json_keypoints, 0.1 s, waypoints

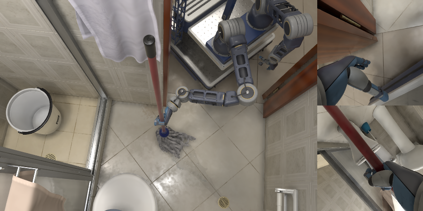R 313 -752 445, -45 -89 -7, 89 -44 -7, 0, tips 29 55 86, 17 34 53, 5 33 53, -8 31 49. L 409 49 259, -60 12 -79, -79 -19 58, 81, tips 13 10 103, 18 -89 104, 3 -89 105, -11 -90 102. Camera 608 -916 1913, -23 16 -96, 61 79 -1
{"right": {"points": [366.4, -644.8, 453.8, 304.0, -747.5, 446.1, 321.9, -756.4, 444.6], "thumb": [29.0, 54.5, 85.6], "index": [17.0, 34.1, 53.3], "middle": [4.6, 33.4, 53.3], "ring": [-8.2, 31.4, 48.8]}, "left": {"points": [482.0, 34.9, 354.0, 369.6, 39.7, 288.6, 449.3, 59.0, 230.4], "thumb": [12.6, 10.3, 103.3], "index": [17.8, -89.0, 104.3], "middle": [3.4, -89.5, 105.3], "ring": [-10.6, -90.1, 102.1]}}

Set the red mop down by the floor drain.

{"right": {"points": [366.1, -643.9, 456.1, 304.2, -746.8, 447.3, 322.1, -755.5, 445.8], "thumb": [28.8, 54.9, 85.3], "index": [17.9, 41.1, 48.6], "middle": [4.4, 42.2, 50.6], "ring": [-8.4, 34.6, 45.3]}, "left": {"points": [481.5, 35.0, 354.9, 369.1, 39.7, 289.5, 448.8, 59.0, 231.3]}}
